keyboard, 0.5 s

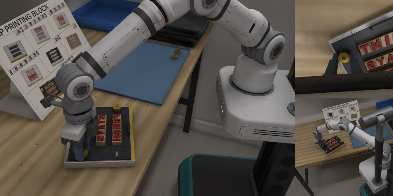R -145 611 584, 0 100 0, 26 0 97, 26. Camera 655, 3 59 81, 100 -5 0

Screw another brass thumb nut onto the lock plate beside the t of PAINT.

> e63 x9
